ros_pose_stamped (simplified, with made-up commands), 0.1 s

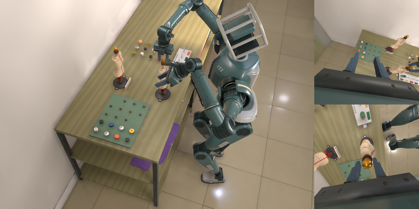R 436 -114 323, 0 0 -100, -96 29 0, 36. L 434 257 531, 72 -13 -68, -17 -98 0, 44. Base. Camera 364 1243 1585, 5 -62 -78, -100 -8 0
right_pose: {position: {x: 0.4364, y: -0.1144, z: 0.3226}, orientation: {x: -0.597, y: 0.802, z: -0.001, w: 0.000}}
right_gripper: {position: 0.0356}
left_pose: {position: {x: 0.4337, y: 0.2575, z: 0.5306}, orientation: {x: 0.914, y: -0.079, z: 0.397, w: 0.036}}
left_gripper: {position: 0.0439}
base: {forward: 0.0000, left: 0.0000, turn_left: 0.000}

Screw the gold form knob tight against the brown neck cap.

right_pose: {position: {x: 0.4352, y: -0.1137, z: 0.3226}, orientation: {x: -0.739, y: 0.674, z: -0.001, w: 0.000}}
left_pose: {position: {x: 0.4338, y: 0.2575, z: 0.5306}, orientation: {x: 0.914, y: -0.079, z: 0.397, w: 0.036}}
base: {forward: 0.0000, left: 0.0002, turn_left: 0.000}
